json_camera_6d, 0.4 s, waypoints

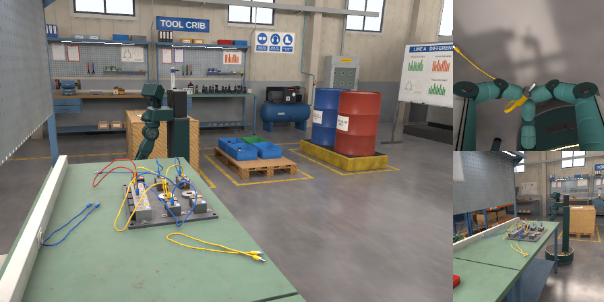R -917 563 2388, -2 97 24, 40 -21 89, 11, tips 0 -17 136, 11 6 135, -10 6 135. Base. Camera 1414, 2 -97 -24
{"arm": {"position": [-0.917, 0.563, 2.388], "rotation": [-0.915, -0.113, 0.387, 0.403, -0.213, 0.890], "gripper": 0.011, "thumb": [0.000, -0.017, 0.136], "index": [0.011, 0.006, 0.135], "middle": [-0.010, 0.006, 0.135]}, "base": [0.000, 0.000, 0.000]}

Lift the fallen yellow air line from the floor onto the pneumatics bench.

{"arm": {"position": [-0.915, 0.493, 2.371], "rotation": [-0.915, -0.112, 0.388, 0.403, -0.213, 0.890], "gripper": 0.000, "thumb": [0.000, -0.006, 0.128], "index": [0.007, -0.003, 0.130], "middle": [-0.008, -0.003, 0.130]}, "base": [0.000, 0.000, 0.000]}
